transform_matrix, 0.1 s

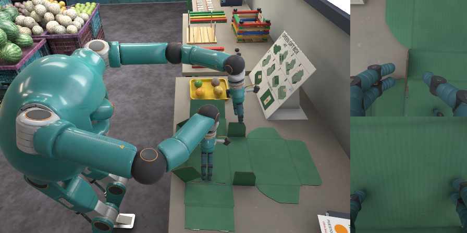R 543 -35 17, 0 0 -100, 5 -100 0, 126, tips 0 -72 145, 12 72 147, -12 71 147. L 671 134 120, 19 0 -98, 5 -100 1, 39, tips 0 29 145, 12 -28 147, -12 -28 146. Base. Camera 535 -711 790, -12 77 -63, 99 12 -4
right matrix: 0.999 0.051 0.003 0.543 0.051 -0.999 -0.005 -0.035 0.003 0.005 -1.000 0.017; gripper: 0.126; thumb: 0.000 -0.072 0.145; index: 0.012 0.072 0.147; middle: -0.012 0.071 0.147
left matrix: 0.981 0.047 0.189 0.671 0.047 -0.999 0.001 0.134 0.189 0.008 -0.982 0.120; gripper: 0.039; thumb: 0.000 0.029 0.145; index: 0.012 -0.028 0.147; middle: -0.012 -0.028 0.146
base: 0.000 0.000 0.000

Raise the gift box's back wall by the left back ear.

right matrix: 0.999 0.051 -0.005 0.543 0.051 -0.999 -0.008 -0.037 -0.006 0.007 -1.000 0.004; gripper: 0.125; thumb: 0.000 -0.071 0.146; index: 0.012 0.070 0.147
left matrix: 0.981 0.046 0.187 0.677 0.047 -0.999 0.001 0.135 0.187 0.008 -0.982 0.105; gripper: 0.033; thumb: 0.000 0.024 0.145; index: 0.012 -0.023 0.147; middle: -0.012 -0.023 0.146
